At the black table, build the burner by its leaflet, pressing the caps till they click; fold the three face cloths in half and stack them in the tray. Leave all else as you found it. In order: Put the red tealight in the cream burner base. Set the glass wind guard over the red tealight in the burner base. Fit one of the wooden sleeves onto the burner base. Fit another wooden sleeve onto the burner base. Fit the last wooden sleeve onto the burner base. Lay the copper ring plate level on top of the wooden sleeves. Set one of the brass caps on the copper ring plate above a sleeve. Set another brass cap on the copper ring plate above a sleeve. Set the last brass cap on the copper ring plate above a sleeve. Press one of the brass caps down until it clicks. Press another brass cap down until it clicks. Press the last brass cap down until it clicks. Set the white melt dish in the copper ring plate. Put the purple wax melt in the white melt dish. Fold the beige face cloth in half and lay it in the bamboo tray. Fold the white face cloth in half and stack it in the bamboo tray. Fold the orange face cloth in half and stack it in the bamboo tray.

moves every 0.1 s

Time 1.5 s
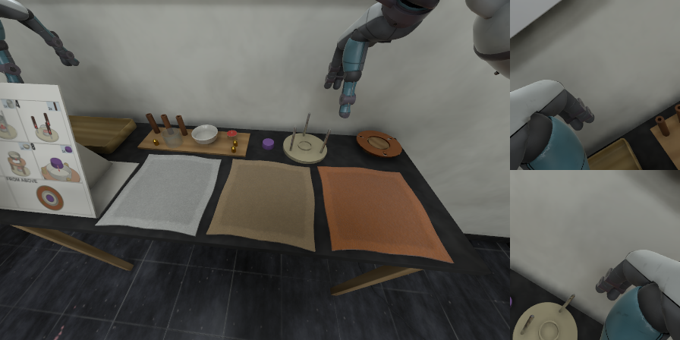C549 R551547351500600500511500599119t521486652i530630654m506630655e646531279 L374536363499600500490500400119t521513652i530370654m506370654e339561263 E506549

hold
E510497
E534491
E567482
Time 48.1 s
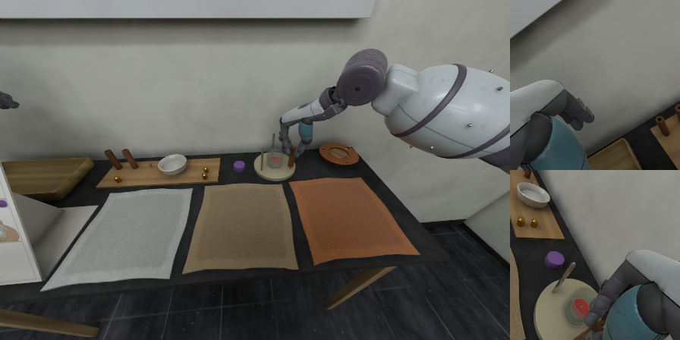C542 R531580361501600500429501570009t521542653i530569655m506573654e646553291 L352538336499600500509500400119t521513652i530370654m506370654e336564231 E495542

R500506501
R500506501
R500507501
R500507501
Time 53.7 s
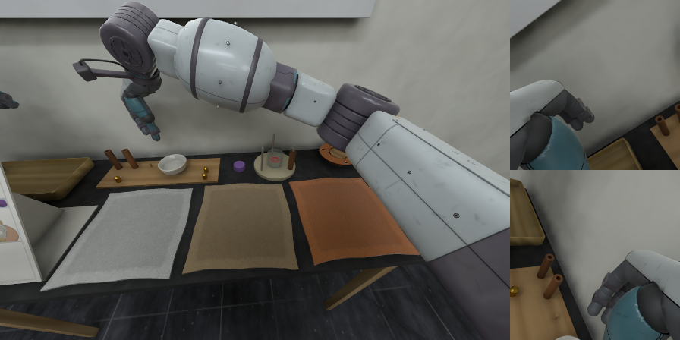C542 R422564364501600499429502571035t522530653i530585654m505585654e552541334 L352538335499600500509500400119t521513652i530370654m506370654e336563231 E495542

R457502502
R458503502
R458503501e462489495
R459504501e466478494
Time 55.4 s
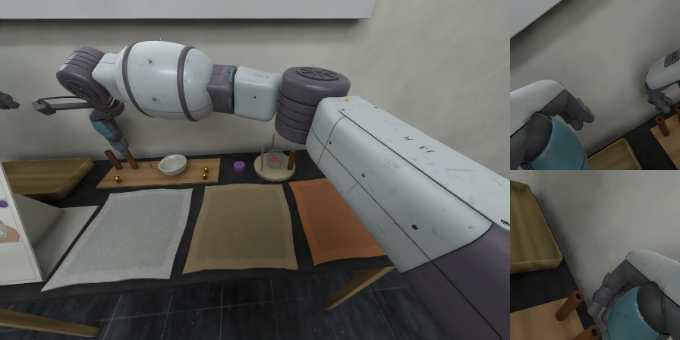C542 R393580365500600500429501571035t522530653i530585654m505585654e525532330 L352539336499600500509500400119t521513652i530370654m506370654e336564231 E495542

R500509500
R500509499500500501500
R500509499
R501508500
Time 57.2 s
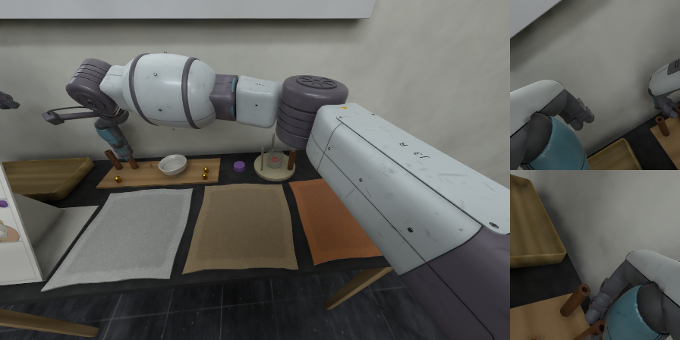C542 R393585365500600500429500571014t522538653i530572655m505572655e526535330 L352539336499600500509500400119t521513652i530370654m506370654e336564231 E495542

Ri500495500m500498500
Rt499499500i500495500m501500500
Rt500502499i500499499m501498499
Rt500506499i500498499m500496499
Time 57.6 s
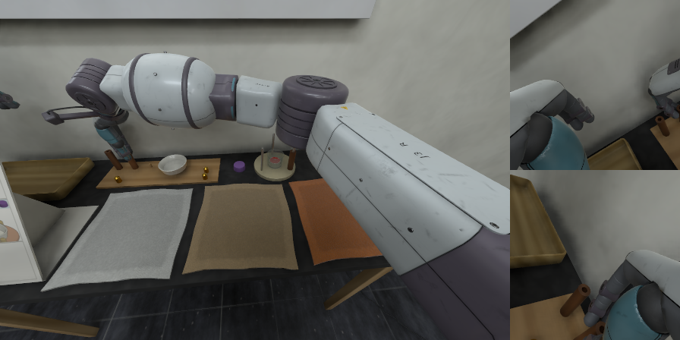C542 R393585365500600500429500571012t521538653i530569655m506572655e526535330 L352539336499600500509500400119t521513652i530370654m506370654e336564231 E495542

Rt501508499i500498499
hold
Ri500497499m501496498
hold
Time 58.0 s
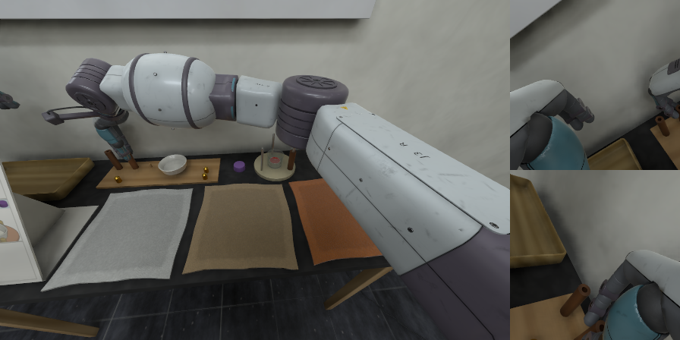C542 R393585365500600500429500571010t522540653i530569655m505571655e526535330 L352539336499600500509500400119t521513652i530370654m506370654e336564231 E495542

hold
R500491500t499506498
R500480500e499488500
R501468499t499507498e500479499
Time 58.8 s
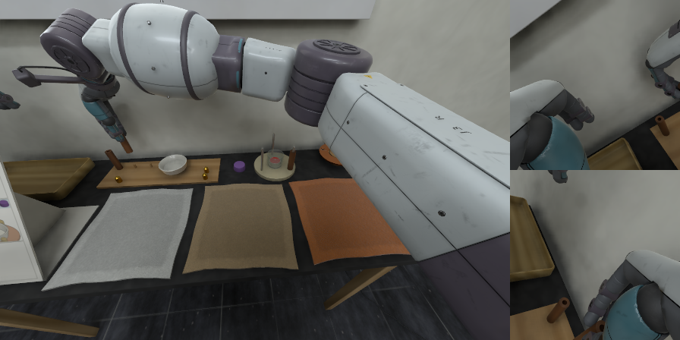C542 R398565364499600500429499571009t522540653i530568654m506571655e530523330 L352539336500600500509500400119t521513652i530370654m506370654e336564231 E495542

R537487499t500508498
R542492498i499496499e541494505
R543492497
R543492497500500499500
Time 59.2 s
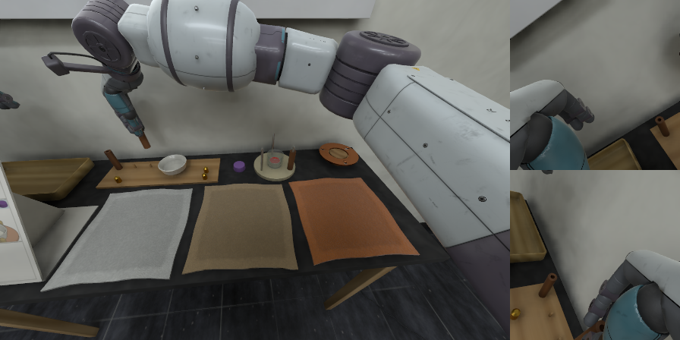C542 R414561363499600500429499571009t522540653i530568655m505571655e547520332 L352539336500600500509500400119t521513652i530370654m506370654e336564231 E495542

R543494497
R544494497e541497499
R544494497e543496497
R544493497e540498496
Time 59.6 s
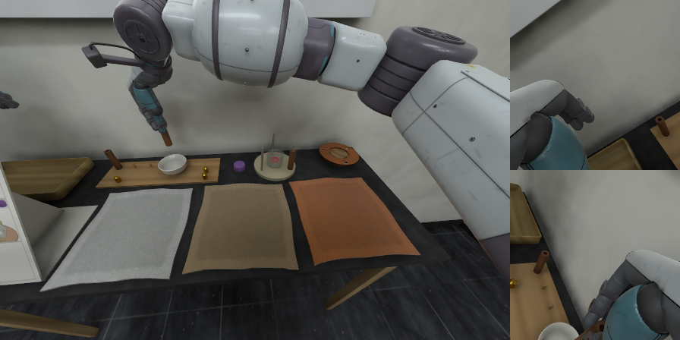C542 R435557361499600501429499571009t522540653i529568655m505571655e566519332 L352538335500600500509500400119t521513652i530370654m506370654e336563231 E495542

R543493497e541498494
R543493497e539499493
R543493497e541499491
R544495497e540502490
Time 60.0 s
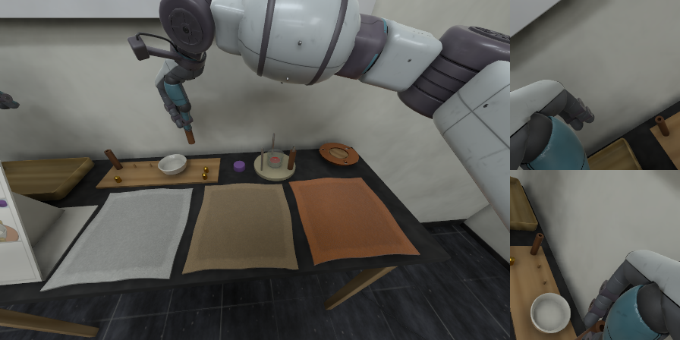C542 R454555360499600501429499571009t522540653i529568655m505571655e584519329 L352538336500600500509500400119t521513652i530370654m506370654e336564231 E495542

R544493498e539499488
R544496498
R543496498
R543498499
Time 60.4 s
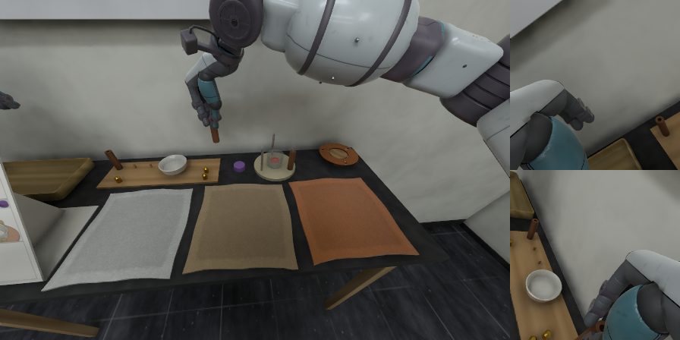C542 R473553359499600501429499571009t522540653i529568655m505571655e601521323 L352539336500600500509500400119t521513652i530370654m506370654e336564231 E495542

R543499500e539502482
R544500500
R544500500t498506498i500498499
R544501500
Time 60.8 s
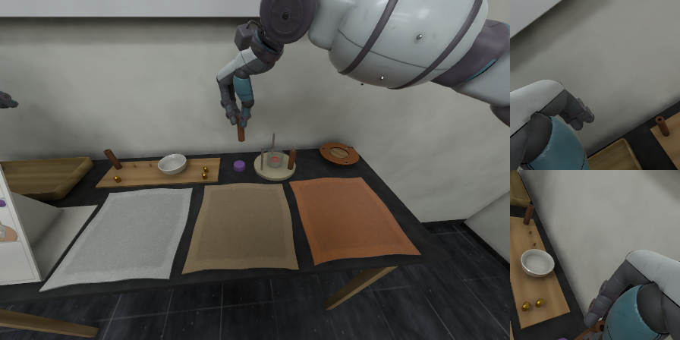C542 R492552359500600500429499571009t522540653i530568654m505571655e618522315 L352538335500600500509500400119t521513652i530370654m506370654e336563231 E495542

R542502500t498505498i500499499e533506478
R535504500e527502480
R525507500i500498499
R513511500t500506499
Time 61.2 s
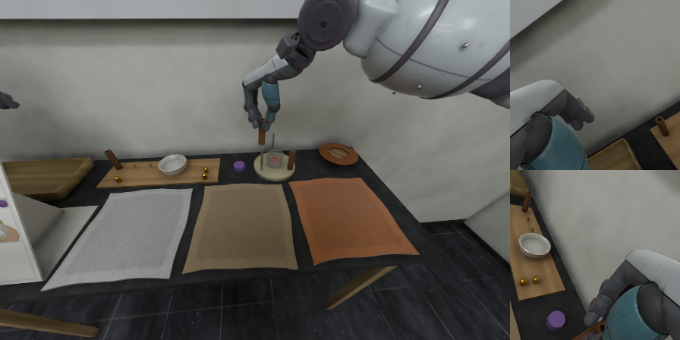C542 R506555359500600500429500571010t521540653i530568654m505571655e631525306 L352538336500600500509500400119t521513652i530370654m506370654e336564231 E495542

R504511501t500507499
hold
R499502500
hold
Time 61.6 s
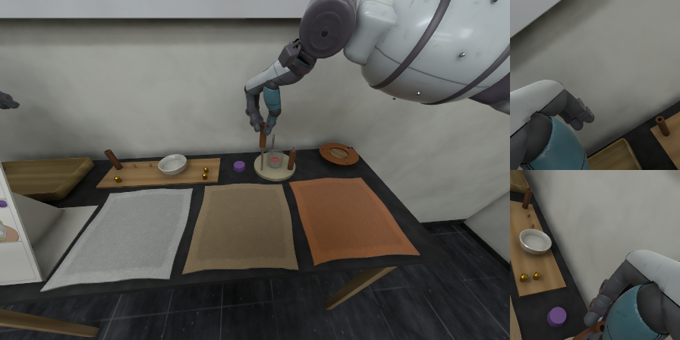C542 R506558359500600500429500571009t522540653i530568654m505571655e632527306 L352538336500600500509500400119t521513652i530370654m506370654e336564231 E495542

hold
Rt499507498
R499501501500500499500
R499503502501500498500t500508498
R499504502501500498500
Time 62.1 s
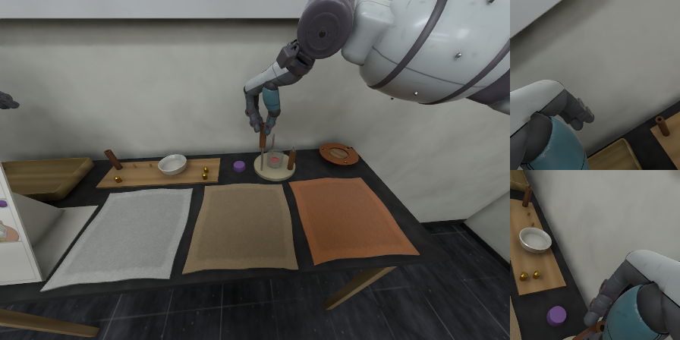C542 R506558359501600500429501571009t522540653i530568654m505571655e631527306 L352538336499600500509500400119t521513652i530370654m506370654e336564231 E495542

R499504501i500497499m501494497
R499504501500500499500
R500505501
R500506500
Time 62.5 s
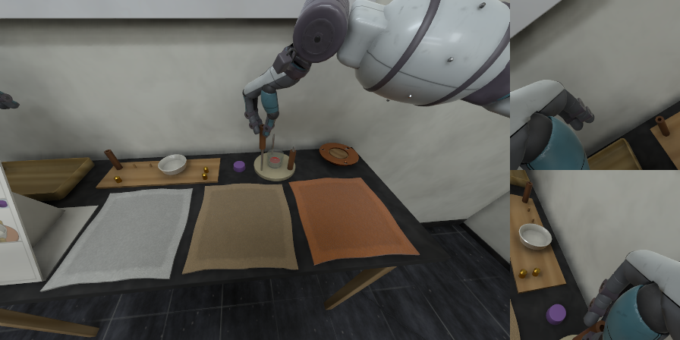C542 R506560360503600501429502571009t522540653i530568654m506571655e630527307 L352538336499600500509500400119t521513652i530370654m506370654e336563231 E495542

R500506500
R500505500
R500505500
R500506500
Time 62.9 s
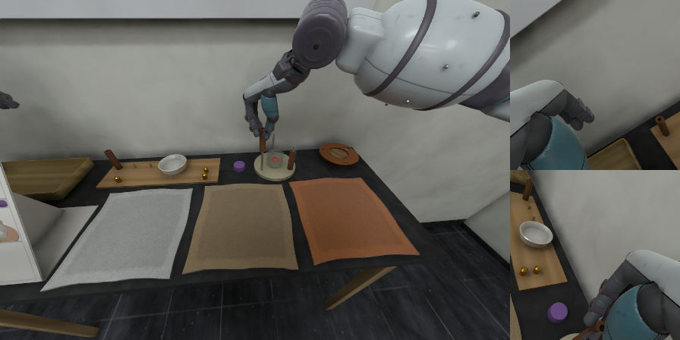C542 R506562359503600501429502571009t522540653i530568654m506571655e630528307 L352538336499600500509500400119t521513652i530370654m506370654e336564231 E495542

R500506500
R500506500
R500506500
R500505500
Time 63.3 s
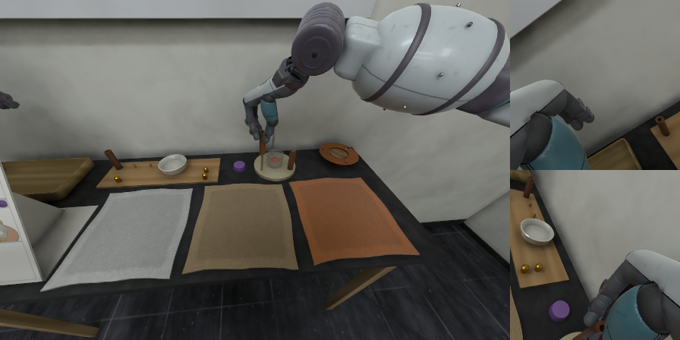C542 R506565359503600501429502571009t522540653i530568654m506571655e631530307 L352538336499600500509500400119t521513652i530370654m506370654e336564231 E495542

R500505500
R500505500
R500506500
R500506500
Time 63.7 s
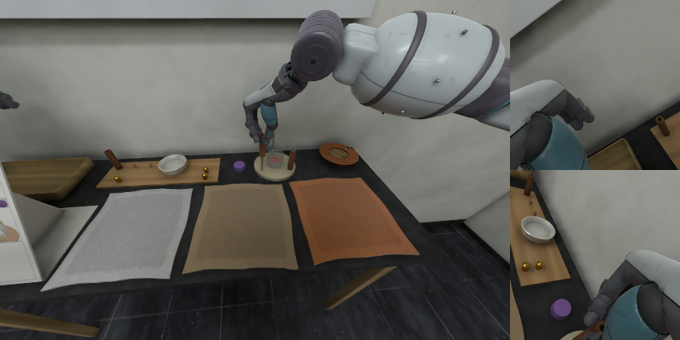C542 R506567359503600501429502571009t522540653i530568654m506571655e631531307 L352538336499600500509500400119t521513652i530370654m506370654e336564231 E495542

R500506500
R500505500
R500505500e501498499
R500505500
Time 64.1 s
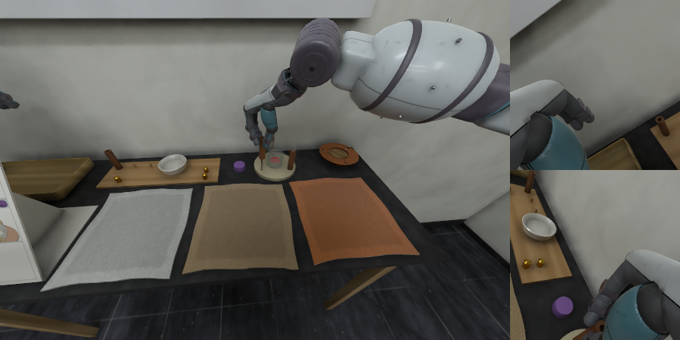C542 R506570359503600501429502571009t522540653i530568654m506571655e631532306 L352538336499600500509500400119t521513652i530370654m506370654e336564231 E495542

R500505500
R500507500
R500506500
R500505500
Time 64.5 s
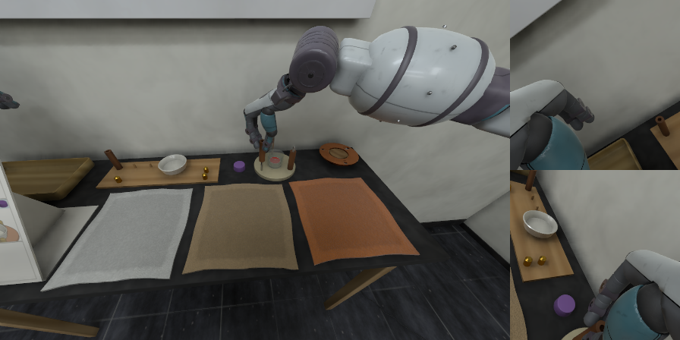C542 R506572359503600501429502571009t522540653i530568654m506571655e631533306 L352539336499600500509500400119t521513652i530370654m506370654e336564231 E495542

R500505500
R500506500
R500506500
R500505500
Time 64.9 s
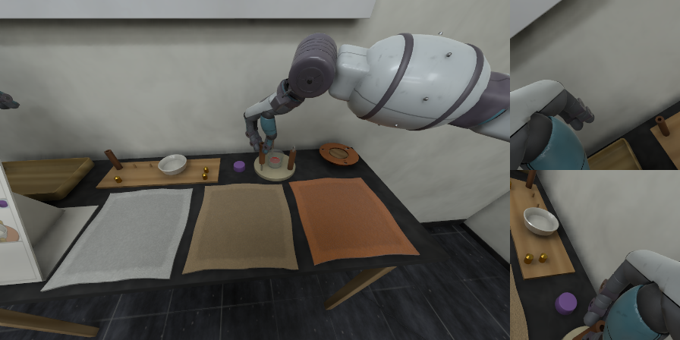C542 R506575360503600501429502571009t522540653i530568654m506571655e631534306 L352539336499600500509500400119t521513652i530370654m506370654e336564231 E495542

R500505500
R500506500
R500506500
R500505500
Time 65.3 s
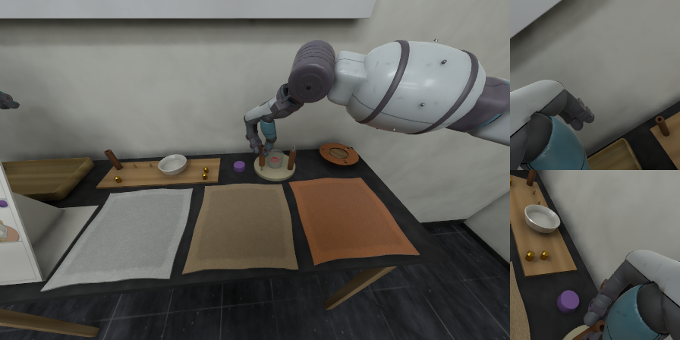C542 R506577359503600501429502571009t522540653i530568654m506571655e632535306 L352539336499600500509500400119t521513652i530370654m506370654e336564231 E495542

R500505500
R500506500
R500506500
R500506500
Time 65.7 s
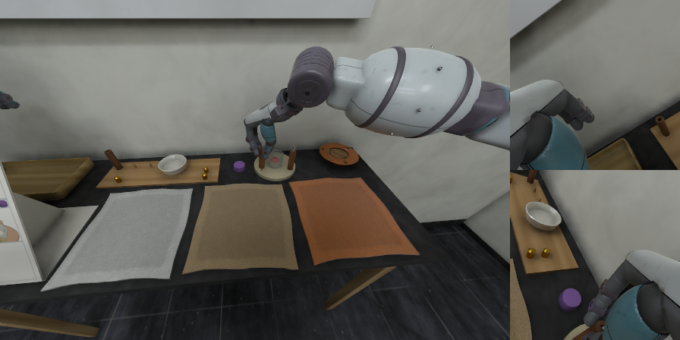C542 R506580360503600501429502571009t522540653i530568654m506571655e632537306 L352538336499600500509500400119t521513652i530370654m506370654e336564231 E495542

R500506500
R500506501
R500505501
R500505500
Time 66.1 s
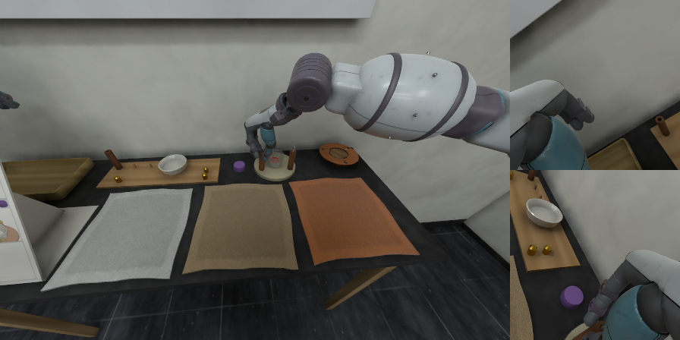C542 R506582360503600501429502571009t522540653i530568654m506571655e632538306 L352538336499600500509500400119t521513652i530370654m506370654e336564231 E495542

R500506500
R500506500
R500500500i500498500
hold
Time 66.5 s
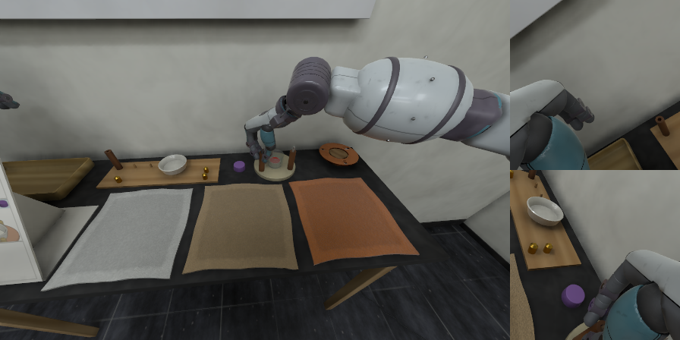C542 R506583360503600501429502571009t522540653i530568654m506571655e632539306 L352538336499600500509500400119t521513652i530370654m506370654e336564231 E495542

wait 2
Rt499509497
hold
Rm500495498
Rt499504499i500499500m500497499
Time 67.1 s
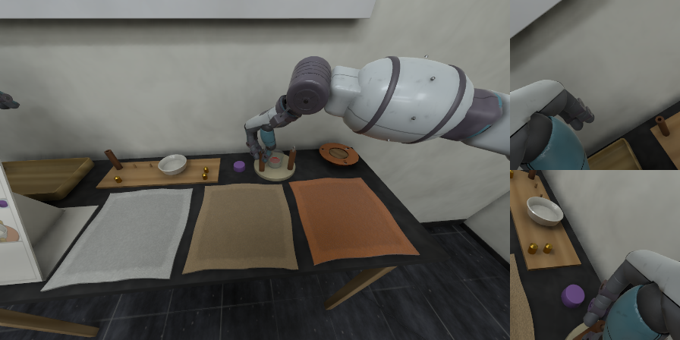C542 R506583360503600501429502571009t522540653i530568654m506571655e632539306 L352538336499600500509500400119t521513652i530370654m506370654e336564231 E495542

Rt500500501i500501500m501500500
Rt500499500m500501500
Ri500501500
Rt500499500i500501500m500501500
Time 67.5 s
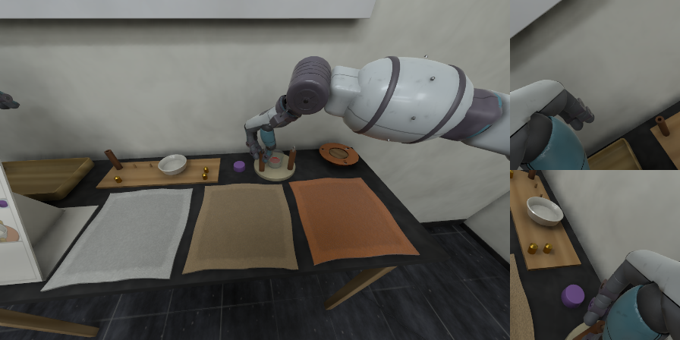C542 R506583360503600501429502571012t522538653i530569655m506572655e632539306 L352539336499600500509500400119t521513652i530370654m506370654e336564231 E495542

Rt500499500i500502500m500502500
Rt500495500i500507500m500506500
Rt500492500i500512500m500510500
Rt499491500i500513500m500511500
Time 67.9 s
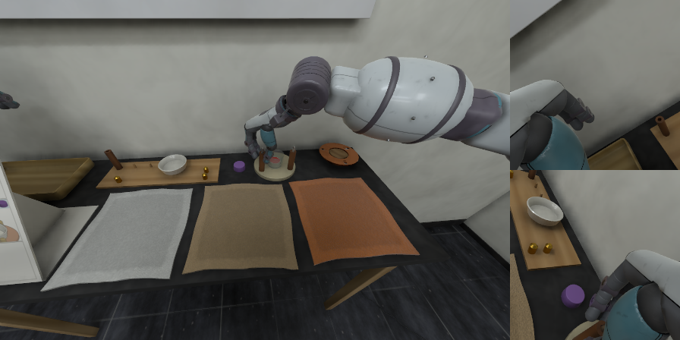C542 R506583360503600501429502571027t522532653i530579654m506581655e632539306 L352539336499600500509500400119t521513652i530370654m506370654e336564231 E495542

Rt499495500
Rt499499500m500503500
Rt500502500
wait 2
R500491500
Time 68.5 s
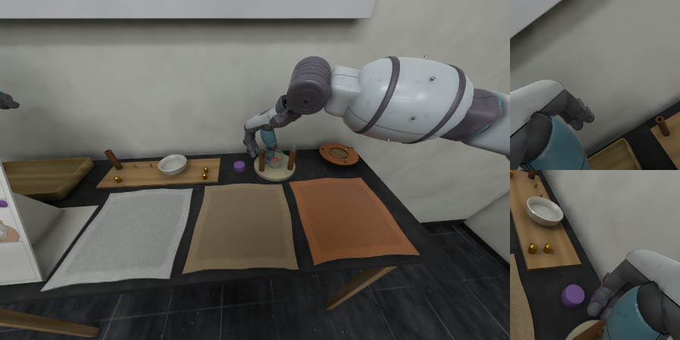C542 R506583360503600501429502571034t522531653i530585655m506585655e632539306 L352538336499600500509500400119t521513652i530370654m506370654e336564231 E495542

R500480500
R500468500
R499461500
R493464500e491480506
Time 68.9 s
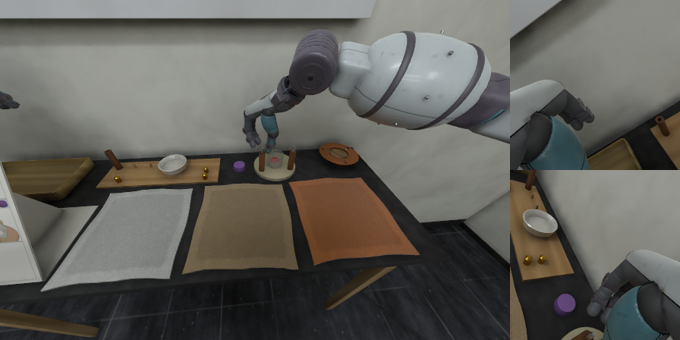C542 R506571360503600501429501571034t522531653i530585655m506585655e631534307 L352538336499600500509500400119t521513652i530370654m506370654e336564231 E495542

R484471500501498500500
R473484501501497499500
R463494501501496499500
R458499501502495499500e466495522
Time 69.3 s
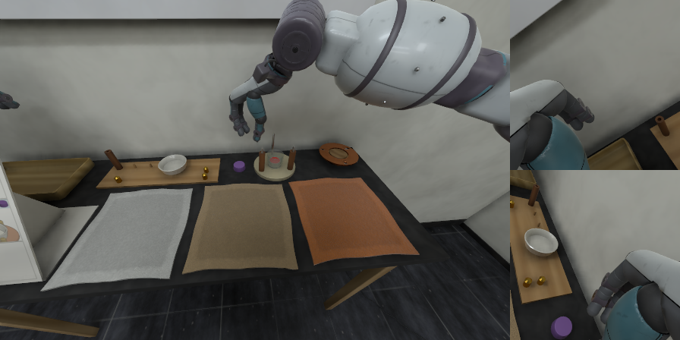C542 R495563360504600502426501568034t522531653i530585655m506585655e621529313 L352538336499600500509500400119t521513652i530370654m506370654e336564231 E495542

R456500501503495499500e464492521
R456500500503495499500
R456501500502495499500
R456501501502495499500
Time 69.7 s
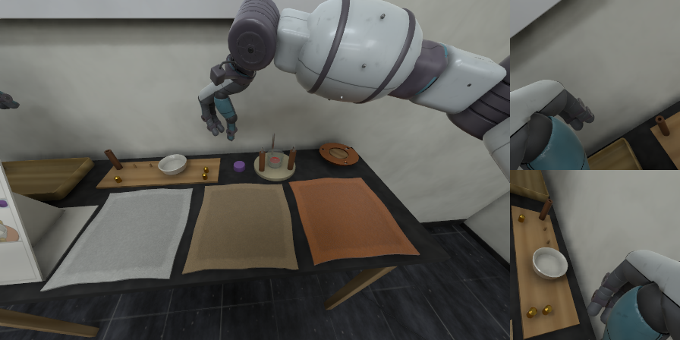C542 R476563360506600506421501562034t522531653i530585655m506585655e605526322 L352538336499600500509500400119t521513652i530370654m506370654e336563232 E495542

R456501501502495499500e460496516
R456501500503495499500e463493513
R456500500503495500500
R456500501503495500500
